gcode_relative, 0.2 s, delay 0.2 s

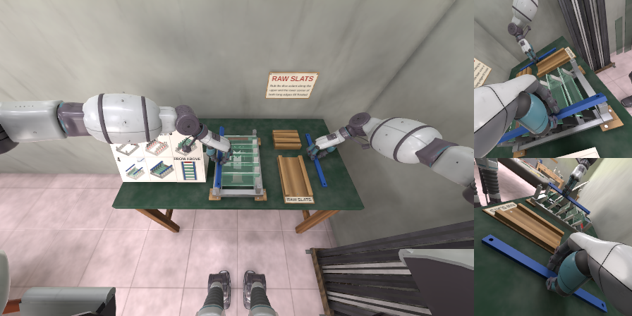R 632 -436 22, 0 6 -100, 2 100 6, 16, tips 20 38 153, 33 74 154, 8 74 154. L 531 85 128, 0 11 -99, -14 98 11, 7, tips 19 -48 151, 33 -71 154, 9 -78 155. Base. Head 0 54. Camera 112 0 729, 58 0 -81, 0 -100 0

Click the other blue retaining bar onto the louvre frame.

T1 G91 G1 X0.0 Y0.0 Z0.0 A0.0 B0.0 C0.0 S1.2
T2 G91 G1 X-0.1 Y-0.5 Z7.5 A0.0 B0.0 C0.0 S0.0
